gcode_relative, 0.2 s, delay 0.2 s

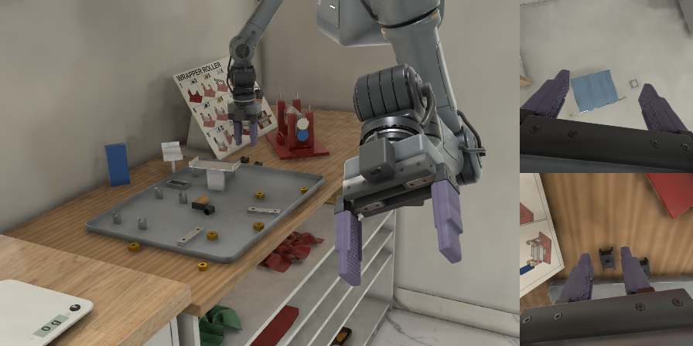R 221 -614 914, 0 1 -100, -90 44 0, 39. L 161 703 1208, 19 82 -54, -77 47 44, 94. Base. Camera 331 1212 1499, -8 -93 -35, -99 10 -4

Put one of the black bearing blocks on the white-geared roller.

T1 G91 G1 X0.3 Y-0.2 Z-1.3
